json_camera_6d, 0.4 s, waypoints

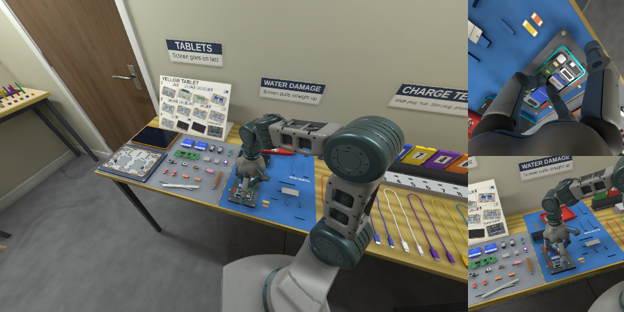R 61 108 719, 0 70 71, -96 -21 21, 6, tips 0 -13 157, 97 0 156, 0 13 158, -98 0 155. Base. Camera 632, 0 -70 -72
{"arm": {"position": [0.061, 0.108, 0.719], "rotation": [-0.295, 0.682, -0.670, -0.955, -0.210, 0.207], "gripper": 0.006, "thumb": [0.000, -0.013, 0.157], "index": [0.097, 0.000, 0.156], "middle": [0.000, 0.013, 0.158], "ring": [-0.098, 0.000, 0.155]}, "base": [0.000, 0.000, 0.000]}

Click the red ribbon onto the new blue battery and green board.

{"arm": {"position": [0.061, 0.114, 0.725], "rotation": [-0.296, 0.682, -0.669, -0.955, -0.211, 0.207], "gripper": 0.000, "thumb": [0.000, -0.002, 0.152], "index": [0.097, 0.000, 0.156], "middle": [0.000, -0.003, 0.149], "ring": [-0.098, 0.000, 0.155]}, "base": [0.000, 0.000, 0.000]}
